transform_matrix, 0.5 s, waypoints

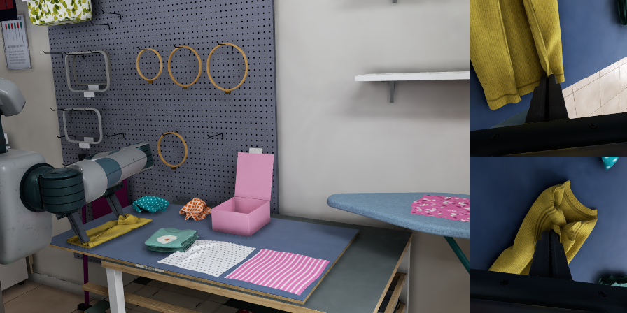R 631 85 43, 16 -34 -93, 40 -84 37, 2. L 398 59 37, -5 -53 -85, -8 -84 53, 2. Base. Camera -768 -1228 657, 86 47 -20, 47 -88 -4
right matrix: 0.904 0.397 0.159 0.631 0.428 -0.839 -0.337 0.085 0.000 0.373 -0.928 0.043; gripper: 0.002
left matrix: 0.996 -0.078 -0.051 0.398 -0.094 -0.843 -0.529 0.059 -0.002 0.532 -0.847 0.037; gripper: 0.002
base: 0.000 0.000 0.000

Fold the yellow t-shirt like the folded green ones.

right matrix: 0.904 0.398 0.159 0.631 0.429 -0.838 -0.337 0.081 -0.001 0.373 -0.928 0.040
left matrix: 0.996 -0.079 -0.052 0.398 -0.094 -0.842 -0.531 0.056 -0.002 0.533 -0.846 0.035; gripper: 0.000
